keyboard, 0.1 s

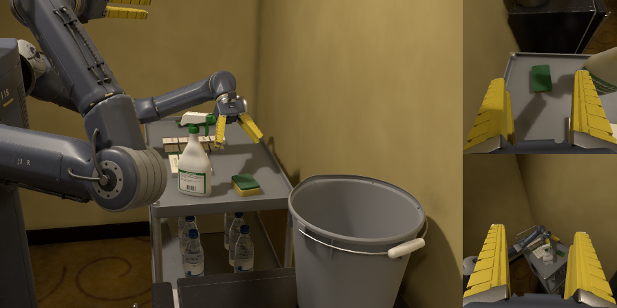R -231 167 1185, 40 7 91, 86 30 -40, 110. L 36 692 1621, 27 61 -74, -94 0 -34, 110. Camera 1676, 1 41 91, 100 -1 0

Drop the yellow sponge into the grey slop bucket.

L> d1 f7 s3 i1
